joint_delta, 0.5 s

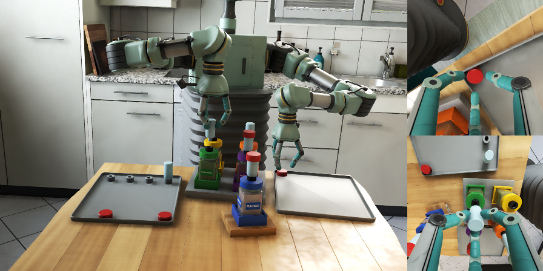R joints 92 34 -80 106 -129 126 74, 454 -145 223, 0 0 -100, -70 71 0, 22, tips 0 -18 145, 17 10 145, -16 10 145. L joints 65 38 -81 129 -150 120 123, 340 141 47, 0 0 -100, 26 97 0, 47, tips 0 31 146, 27 -16 147, -27 -16 147. Torso joints 328. Base. Camera 1587 -380 525, -94 18 -28, 18 98 4

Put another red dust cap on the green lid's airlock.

R454504492510476466519485t500524486i472484480m529483478 L484503496452495466471501t500500500i500500500m500500500 B500500500
